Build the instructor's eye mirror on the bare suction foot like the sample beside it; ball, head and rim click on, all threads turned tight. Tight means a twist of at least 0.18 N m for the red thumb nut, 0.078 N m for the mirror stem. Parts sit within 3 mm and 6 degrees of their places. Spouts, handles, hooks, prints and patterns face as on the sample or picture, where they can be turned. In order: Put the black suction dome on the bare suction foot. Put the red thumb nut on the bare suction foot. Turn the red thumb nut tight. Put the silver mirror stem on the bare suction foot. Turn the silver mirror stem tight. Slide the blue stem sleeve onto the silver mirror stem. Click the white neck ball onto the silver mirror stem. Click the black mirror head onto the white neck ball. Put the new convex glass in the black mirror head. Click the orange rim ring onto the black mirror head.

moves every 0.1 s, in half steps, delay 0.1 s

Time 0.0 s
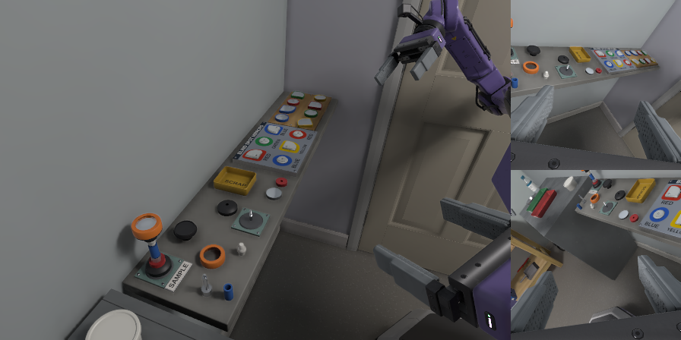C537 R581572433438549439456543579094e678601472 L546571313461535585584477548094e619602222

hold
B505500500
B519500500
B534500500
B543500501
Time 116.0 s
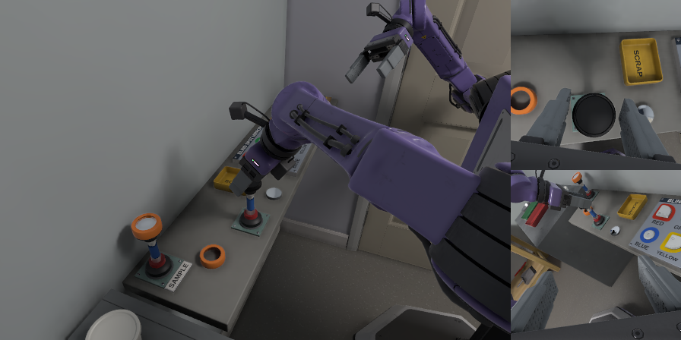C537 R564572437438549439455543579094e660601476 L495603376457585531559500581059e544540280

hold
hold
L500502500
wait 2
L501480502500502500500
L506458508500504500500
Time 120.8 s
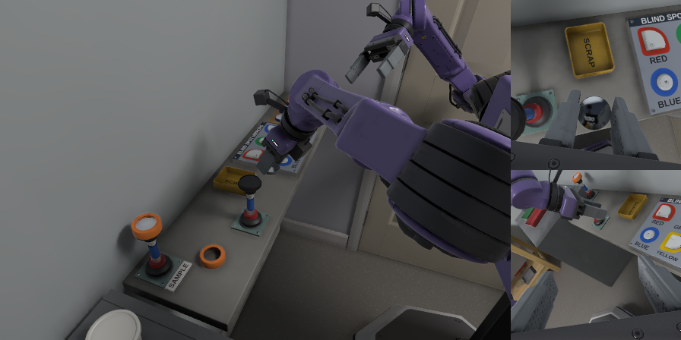C537 R564572437438549439455543579094e660601476 L506604395464587533568500574037e542541295

L447448403500486500500
L450482408500488500500
L458506424500490500500
L474514450
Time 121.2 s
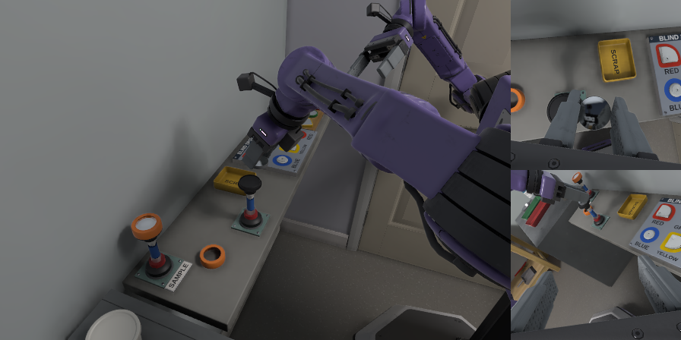C537 R564572437438549439455543579094e660601476 L499594382462587531562500578037e545538285

hold
hold
L498502497
hold
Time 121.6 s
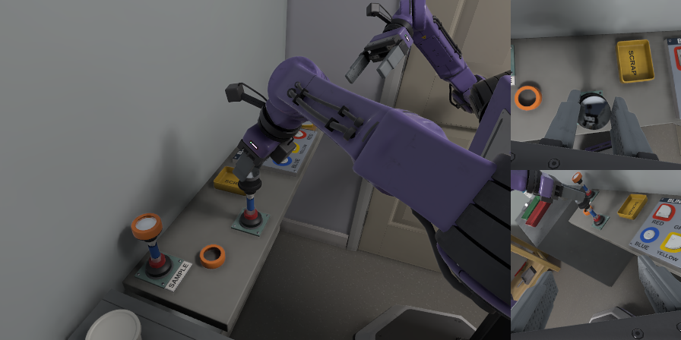C537 R564572437438549439455543579094e660601476 L495596376461587530560500580037e545539281

hold
hold
L500506500
L500510500
L500516500
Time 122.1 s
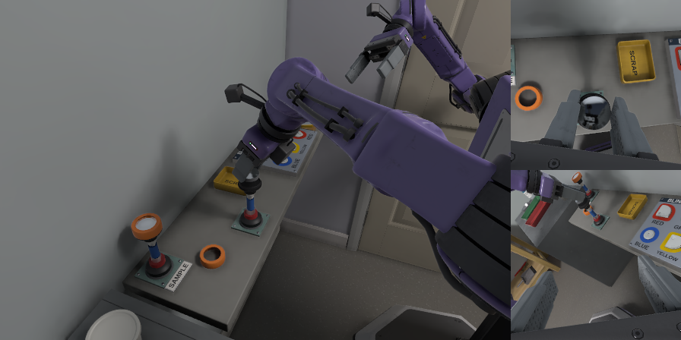C537 R564572437438549439455543579094e660601476 L495596376461587530560500580037e545539281

L500516500
L500516500
L500514500
hold
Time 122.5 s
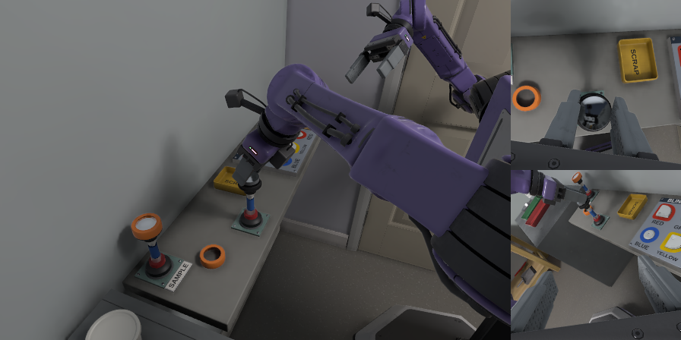C537 R564572437438549439455543579094e660601476 L495598376461587530560500580037e544540281

hold
hold
hold
L500500500500500500513
hold
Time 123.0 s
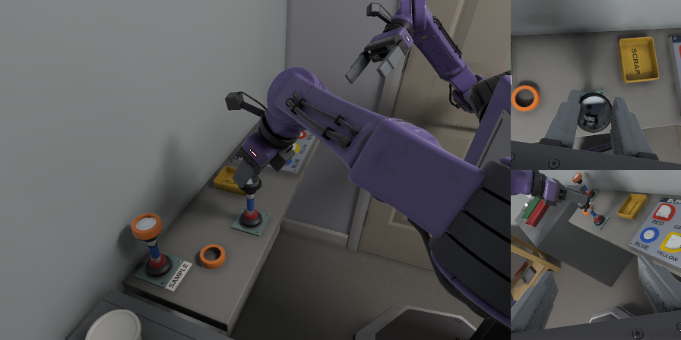C537 R564572437438549439455543579094e660601476 L495599376461587530560500580037e544540281

hold
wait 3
L494482492500498500500
L487464480500494500514
L469452454500490500500e517480479
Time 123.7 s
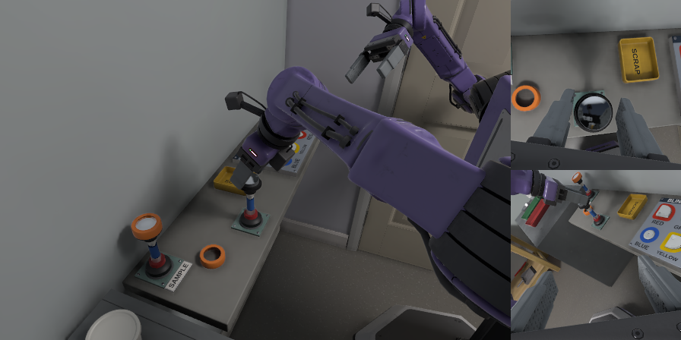C537 R564572437438549439455543579094e660601476 L495598375461587529560500580055e544540281

L451454427500486500500e517486464
L434478407500484500500
L426510398500482500500
L431552404499482498500
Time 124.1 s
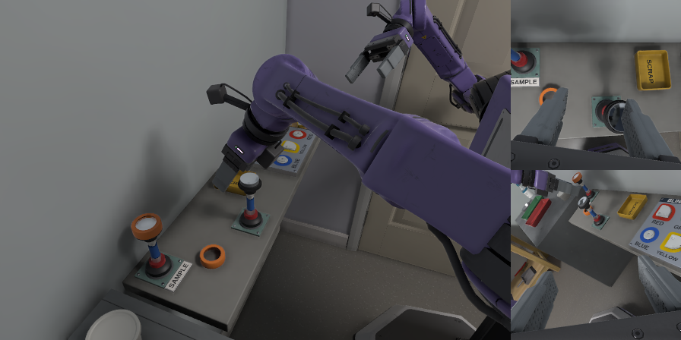C537 R564572437438549439455543579094e660601476 L488592366459587527554500584064e546538276

L440584418498482501500
L455610436498482501500
L469620454498484501500
L483614471500486500500
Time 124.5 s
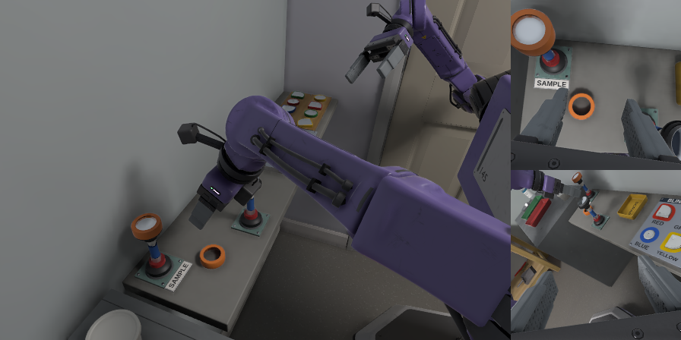C537 R564572437438549439455543579094e661601476 L478604354457587522546500589064e545543270

L492596484500488500500
L497562492
L501534497
hold
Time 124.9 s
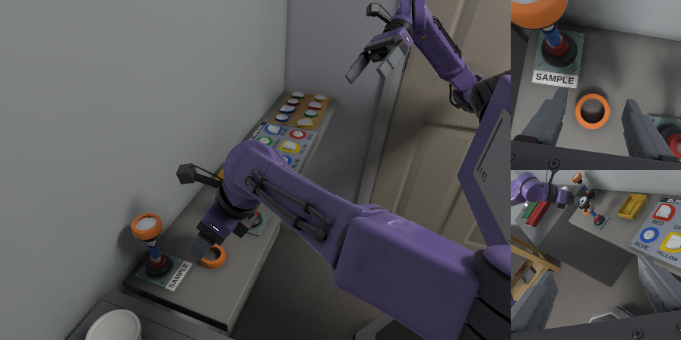C537 R564572437438549439456543579094e661601476 L476619351455587520541500591064e543549270

hold
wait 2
L498514501
L498528501500498500500
L498540501
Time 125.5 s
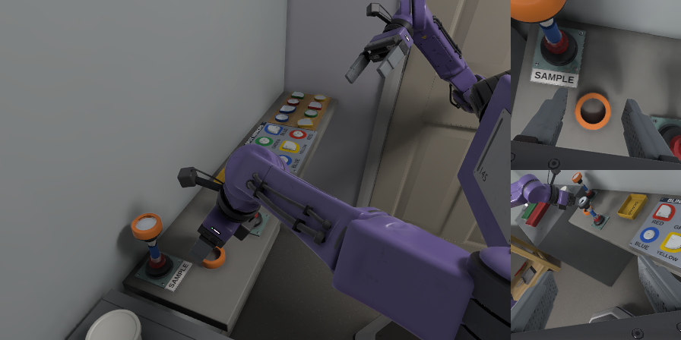C537 R564572437438549439455543579094e661601476 L476620351455587520541500591064e542549271

L498544501
L500538500
L502528499
hold
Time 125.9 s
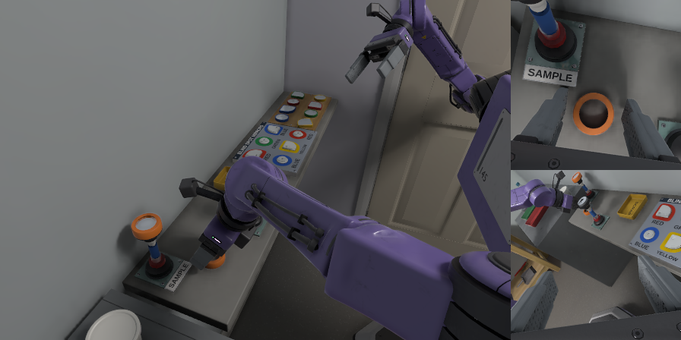C537 R564572437438549439455543579094e661601476 L476625351455587519540500592064e541551271

hold
hold
L500502500502500499460
L500500500502500499460
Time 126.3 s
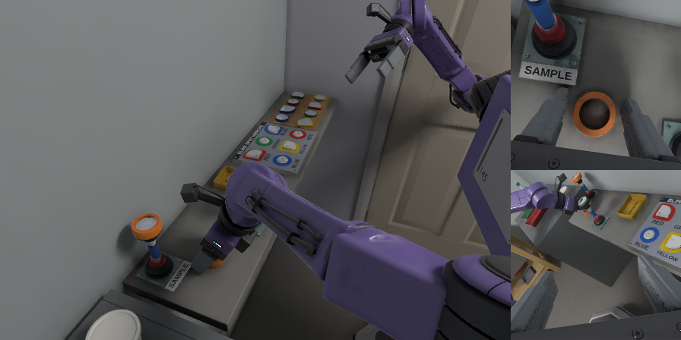C537 R564572437438549439455543579094e661601476 L476627351455587519540500592064e541552271

L500500500500500500460
L500500500500500500490
L500500500500500500490
L500500500500500500490
hold
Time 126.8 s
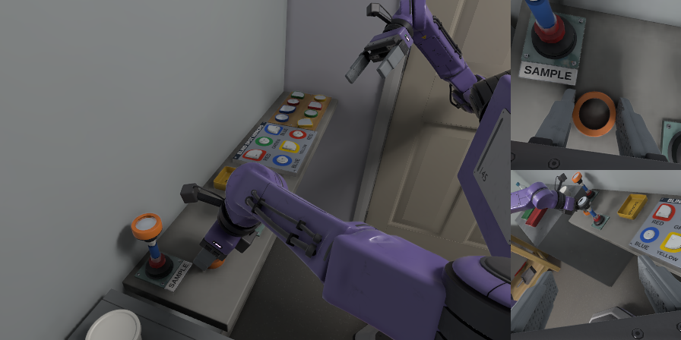C537 R564572437438549439455543579094e661601476 L476627351455587519540500592047e541552271

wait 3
L501478502500502500500
L502452503500506500500
L507416510500508500500
L512390518500510500500
L522374533500512500500
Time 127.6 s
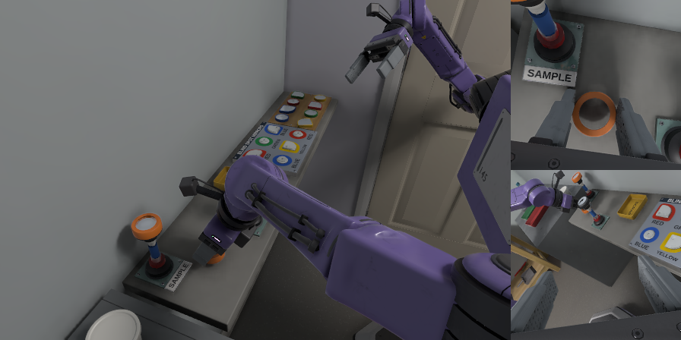C537 R564572437438549439455543579094e661601476 L477620351456587521542500591047e543549270

L533370545500512500500
L544378562500514500500
L554390577500514500500
L564412592500514500500
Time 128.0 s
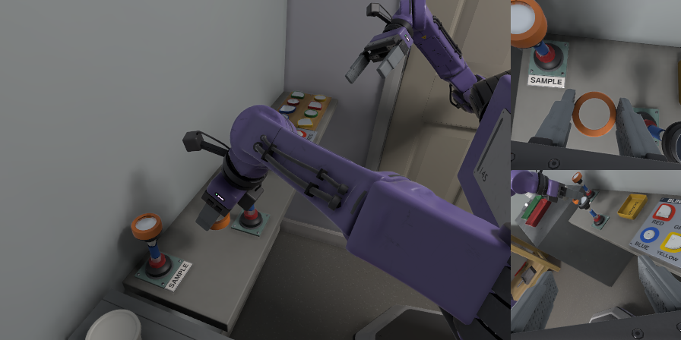C537 R564572437438549439455543579094e661601476 L481604357457587523547500588047e545543272

L571436597500512500500
L564470587500512500500
L551498572
L532512544502506499500
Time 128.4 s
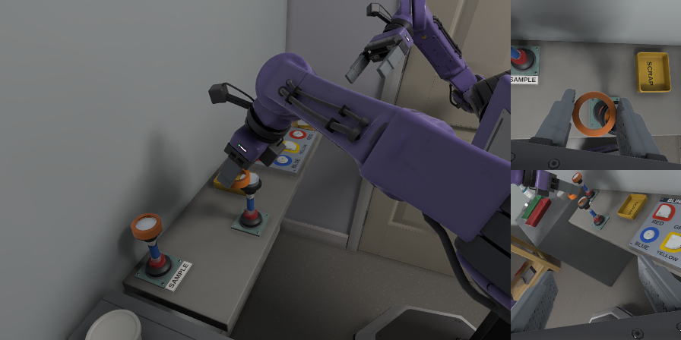C537 R564572437438549439455543579094e661601476 L491592370458587526553500585047e546537279

hold
hold
L502502503500502500500
hold
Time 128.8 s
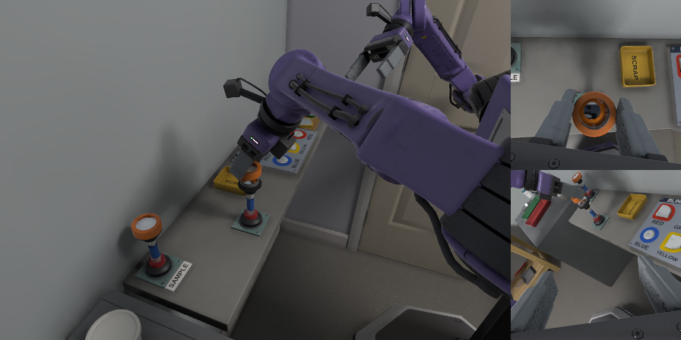C537 R564572437438549439455543579094e660601476 L495594376459587527555500583047e546537282

hold
L502506499
L502512499
L501518497
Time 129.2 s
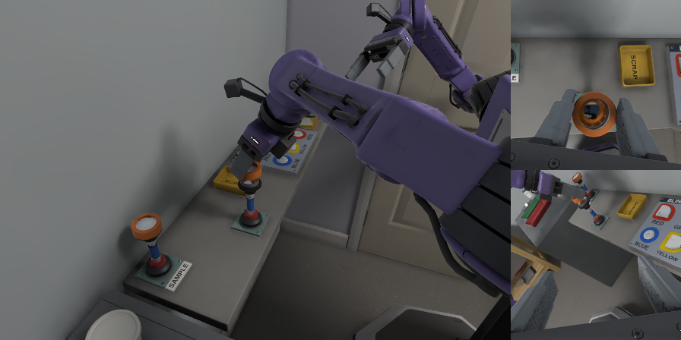C537 R564572437438549439455543579094e661601476 L495594376459587527556500583047e545537282

L501518497
L499518498
L500516500
L500518500
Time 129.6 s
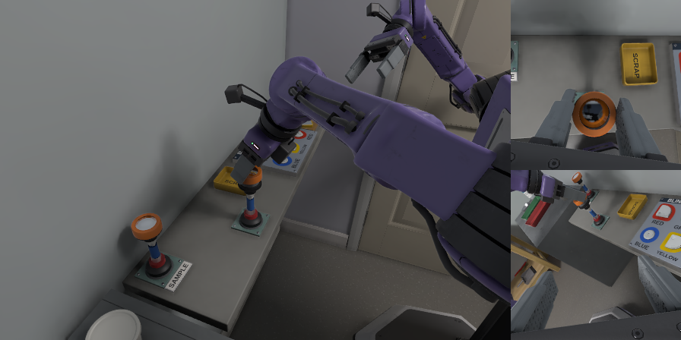C537 R564572437438549439455543579094e661601476 L495596376459587527556500583047e545538282

L500520500
L500524500
L500524500
L498526501
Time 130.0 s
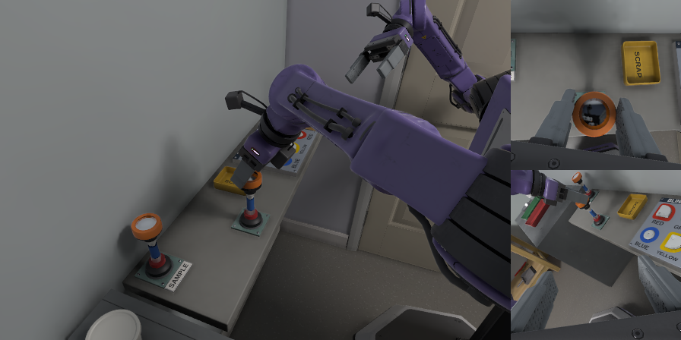C537 R564572437438549439455543579094e661601476 L495599376459587527556500583047e544539282

L498528501
L497536502
L495540503
L495542503
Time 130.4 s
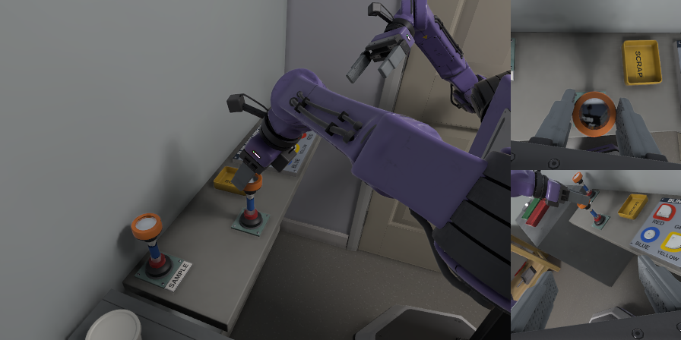C537 R565572437438549439455542579094e661601476 L495600376458587527556500583048e544539282

hold
hold
hold
L496524501
L500508500
